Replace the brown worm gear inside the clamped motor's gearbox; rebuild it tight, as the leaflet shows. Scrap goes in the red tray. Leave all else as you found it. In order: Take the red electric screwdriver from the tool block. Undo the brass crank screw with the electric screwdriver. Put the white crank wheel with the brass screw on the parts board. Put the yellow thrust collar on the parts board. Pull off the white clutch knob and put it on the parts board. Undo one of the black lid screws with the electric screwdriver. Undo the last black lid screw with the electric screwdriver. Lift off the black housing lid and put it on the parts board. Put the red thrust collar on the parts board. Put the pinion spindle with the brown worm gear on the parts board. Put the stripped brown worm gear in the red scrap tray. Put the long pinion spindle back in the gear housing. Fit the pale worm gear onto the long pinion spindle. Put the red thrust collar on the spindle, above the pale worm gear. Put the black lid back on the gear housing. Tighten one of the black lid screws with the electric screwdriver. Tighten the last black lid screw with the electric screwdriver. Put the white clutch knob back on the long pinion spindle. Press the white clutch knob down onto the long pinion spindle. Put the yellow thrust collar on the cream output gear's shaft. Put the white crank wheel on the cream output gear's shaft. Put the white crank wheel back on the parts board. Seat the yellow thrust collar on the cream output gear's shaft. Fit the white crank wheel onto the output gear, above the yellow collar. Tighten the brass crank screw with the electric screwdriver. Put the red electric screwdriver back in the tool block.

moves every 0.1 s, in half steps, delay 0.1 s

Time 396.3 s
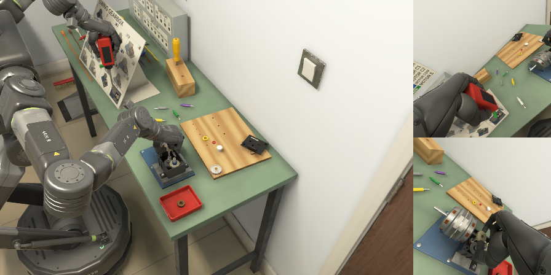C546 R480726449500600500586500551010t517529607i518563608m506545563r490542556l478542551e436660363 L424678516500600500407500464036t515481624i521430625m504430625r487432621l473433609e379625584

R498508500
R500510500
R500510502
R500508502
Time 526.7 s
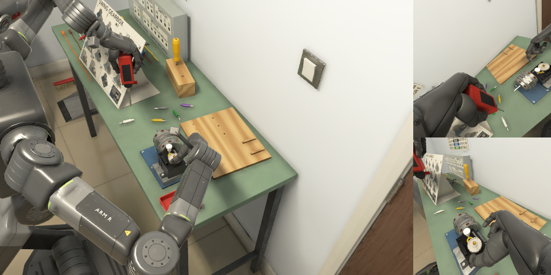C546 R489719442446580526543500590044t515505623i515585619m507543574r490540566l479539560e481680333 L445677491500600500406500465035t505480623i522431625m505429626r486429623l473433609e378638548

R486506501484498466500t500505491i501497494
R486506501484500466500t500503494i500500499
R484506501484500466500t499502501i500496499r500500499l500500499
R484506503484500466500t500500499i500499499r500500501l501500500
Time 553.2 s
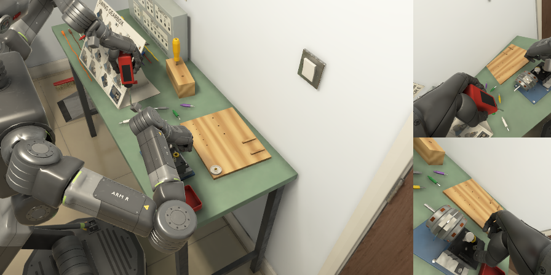C546 R487724446500600500581500558013t517528605i517566607m506543574r490540565l479539559e489686356 L445677491500600500406500465035t506480623i522431625m506429626r487429622l473433609e378638548

R496512503t500499501i500501501
R496508501
hold
hold
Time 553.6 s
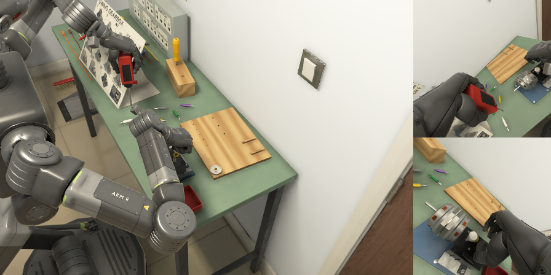C546 R486726447500600500581500558014t517526606i517568608m506543574r490540566l479539559e489688356 L445677491500600500406500465035t506480623i522431625m506429626r487429622l473433609e378638548

hold
R498500500
R498504500
R496508501
R496510501
R496510503
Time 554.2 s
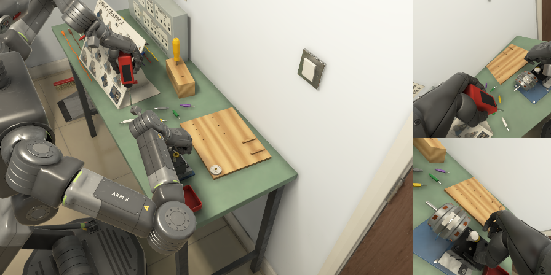C546 R486727447500600500581500558015t517526606i517568608m506543574r490540566l479539559e489689357 L445677491500600500406500465035t506480623i522431625m506429626r487429622l473433609e378638548

R498512502
R498512500
R498510498
R498508498
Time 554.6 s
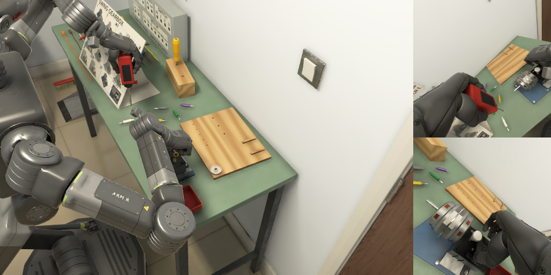C546 R486730448500600500581500558015t517526606i517568608m506543574r490540566l479539559e488690357 L445677491500600500406500465035t506480623i522431625m506429626r487429622l473433609e378638548

R500506498
R500506498
R498498498 Lt510461486i498521493
hold
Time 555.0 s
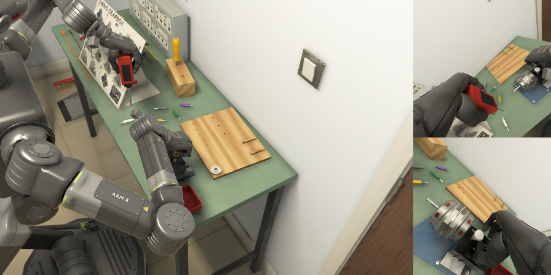C546 R486731448500600500581500558015t517526606i517568608m506543574r490540566l479539559e488690357 L445677491500600500406500465035t506480623i522431625m506429626r487429622l473433609e378638548

hold
hold
hold
hold
R500490498
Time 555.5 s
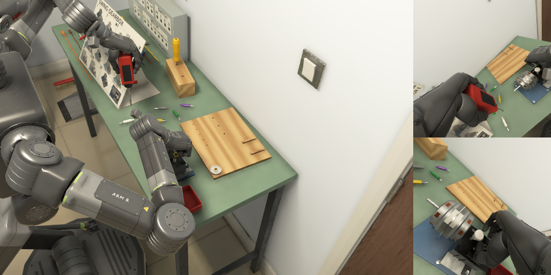C546 R486731447500600500581500558015t517526606i517568608m506543574r490540566l479539559e488690357 L445677491500600500406500465035t507480623i522431625m506429626r487429622l473433609e378638548

R500480498500498498500
R501466496500494498500
R501460494500488500500
R503460493502480500500
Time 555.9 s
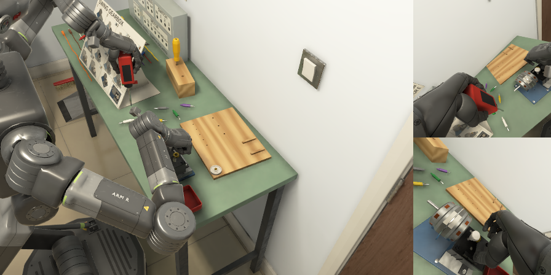C546 R486727447500600500580500561015t517526606i517568608m506543574r490540566l479539559e488689357 L445677491500600500406500465035t507480623i522431625m506429626r487429622l473433609e378638548

R501466494502472500500
R501474494500472500500
R501480494500476500500
R499486496500484500500 Lt508461486i498521493
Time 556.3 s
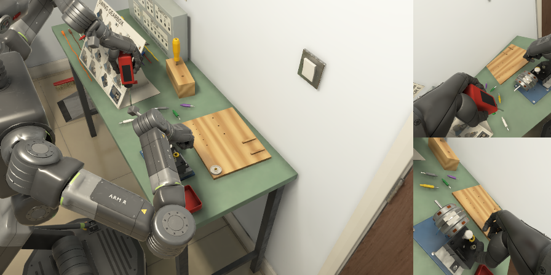C546 R486721446500600500568500573015t517526606i517568608m506543574r490540566l479539559e489684352 L445677491500600500406500465035t507480623i522431625m506429626r487429622l473433609e378638548

R499490496500490500500
hold
hold
R498498500
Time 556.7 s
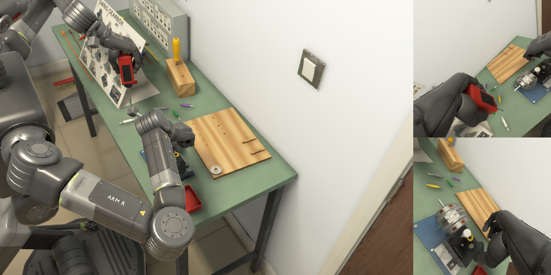C546 R487719445500600500563500577015t517526606i517568608m506543574r490540566l479539559e489683349 L445677491500600500406500465035t506480623i521431625m506429626r487429622l473433609e378638548

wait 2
Rt504502501i499503502m500500501
Rt525514503i499517509m500499515r500499505l500500501
Rt543533496i501544508m498529545r498509535l500499513
Rt545550482i504561495m497581545r493551554l492521540 Lt507461487
Rt524558469i509556481m499603516r492596532l481564538
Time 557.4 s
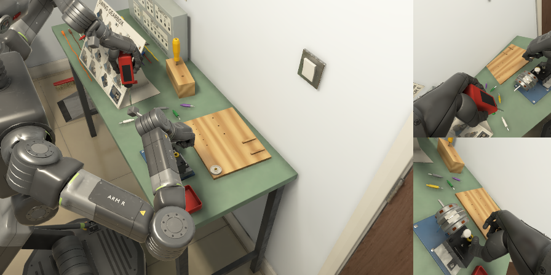C546 R487719446500600500563500577013t540537610i516586617m506544593r490538575l479538562e489683350 L445677491500600500406500465035t506480623i521431625m506429626r487429622l473433609e378638548

Rt498551467i509533481m501580488r494596498l480582512
Rt488532479m501535481r498560477l484562489
Rt490513491i501500501m500507494r500520484l495524486
Rt497495505i494477519m499480511r500496503l499503497
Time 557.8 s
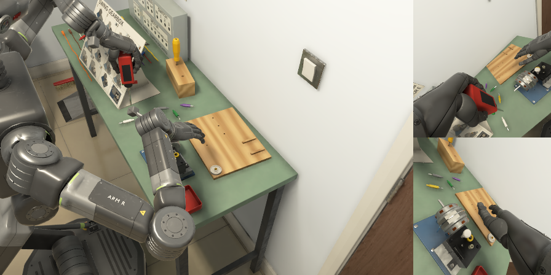C546 R487719446500600500563500577029t562600575i526641599m504646609r482640603l459614593e489683350 L445677491500600500406500465035t505480623i521431625m506429626r487429622l473433609e378638548

Rt495477513i491445529m499433515r502455521l503479512
Rt484463514i492418522m501404483r506411505l512443510
Rt471455504i497432509m503420458r507409466l519425480
Rt470462495i500460499m502461456r505441450l515443460
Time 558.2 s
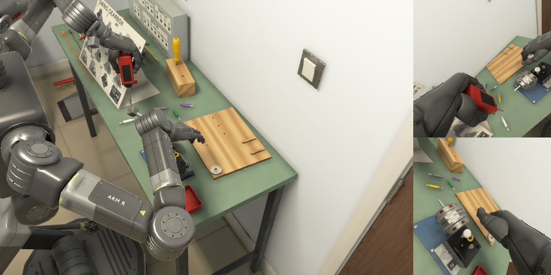C546 R487719446500600500563500577000t552584586i517592627m504583622r485598620l462595602e489683350 L445677491500600500406500465035t505480623i521431625m506429626r487429622l473433609e378638548

Rt479475493l510476464
Ri500497499m500498493l504497485
Rt497497498i500496499m500500495r500500494l501500494
R498498498500498500500t498498499i500496499
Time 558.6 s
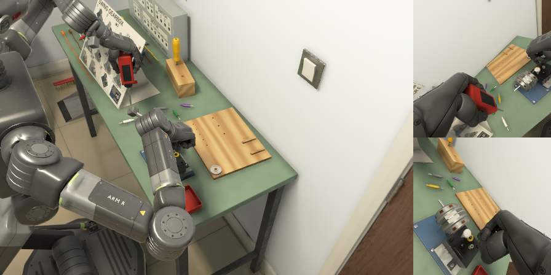C546 R487719446500600500563500577000t523546581i517552626m506544578r490539570l477538564e489683350 L445677491500600500406500465035t505480623i521431625m506429626r487429622l473433609e378638548

R498500500500496500500r500501497
R496502501500494500500
R494506503500490500500
R493508503500486500500
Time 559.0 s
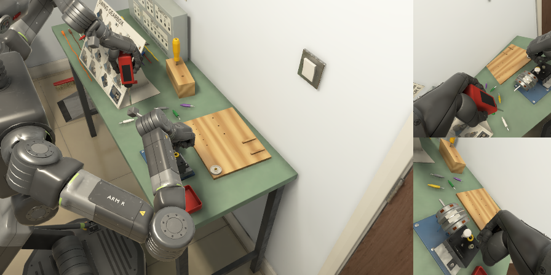C546 R486720446500600500562500579000t521544580i517548625m506544575r490540566l478539560e489683349 L445677491500600500406500465035t505480623i521431625m506429626r487429622l473433609e378638548

R493512503500482500500
R493514503500482500500
R494518501500484500500
R496516501500490500500
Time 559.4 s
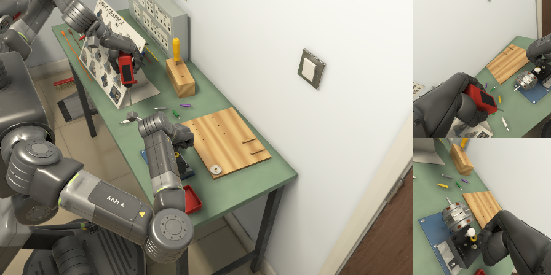C546 R485722447500600500553500585000t521544580i517548625m506544575r490540566l478539560e488683348 L445677491500600500406500465035t505480623i521431625m506429626r487429622l473433609e378638548

R498512500
R498506500
hold
hold
